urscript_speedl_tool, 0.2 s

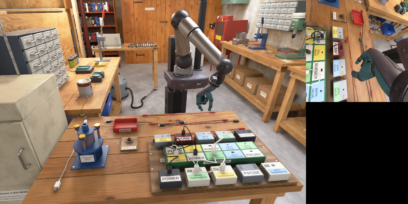R 276 474 850, 18 96 -22, -83 27 49, 14, tips 15 27 125, 15 68 125, 6 43 74, -10 40 66, -21 39 60. Base. Camera 670, -1 45 89, 100 1 0

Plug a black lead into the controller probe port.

speedl(in_tool([-0.240, -0.103, 0.027, 0.09, -0.57, 0.74]), a=5)
rq_move(217)
set_thumb([0.000, 0.000, 0.000])
set_index([0.000, 0.000, 0.000])
set_middle([0.000, 0.000, 0.000])
set_ring([0.000, 0.000, 0.000])
set_little([0.000, 0.000, 0.000])
set_base([0.000, 0.000, 0.00])
